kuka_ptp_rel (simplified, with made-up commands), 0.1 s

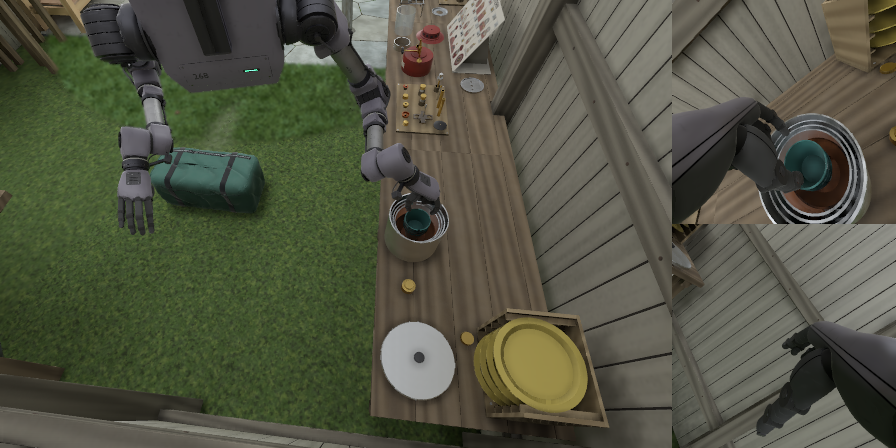R joints -55 14 138 -24 -18 16, 285 -303 1094, 52 -19 -83, 84 26 47, 96, tips 15 -12 123, 26 105 124, 5 106 125, -16 106 122, -40 102 103. L joints -19 30 117 -9 -92 86, 328 489 1016, 1 1 -100, -25 -97 -2, 36, tips 15 -11 125, 24 -82 126, 5 -43 74, -11 -40 66, -27 -37 59. Torso joints 642. Base. Camera 838 154 1867, -50 7 -86, 16 99 -2

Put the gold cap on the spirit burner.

R: PTP_REL {A1 0.24, A2 -0.59, A3 0.31, A4 1.58, A5 -0.28, A6 -2.02}
L: PTP_REL {A1 0.09, A2 0.08, A3 -0.06, A4 0.07, A5 0.00, A6 0.01}
L: GRIP(34.0)
L: SET_thumb({thumb_x 0.0, thumb_y 1.2, thumb_z 0.0})
SET_base({forward 0.7, left 0.5, turn_left -0.06})
